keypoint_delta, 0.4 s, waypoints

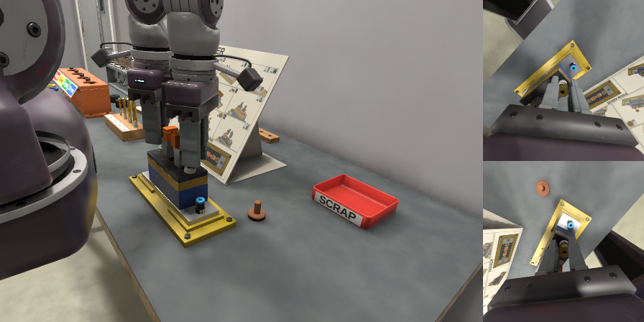R -64 197 439, 0 100 0, -22 0 -98, 22. L -147 197 525, -1 100 1, 20 -1 98, 22. Base. Camera 317, 3 42 91, 100 -6 0

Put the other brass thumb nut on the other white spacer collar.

R501499502494501478504501521 L501499502496501478505501521 B500499500
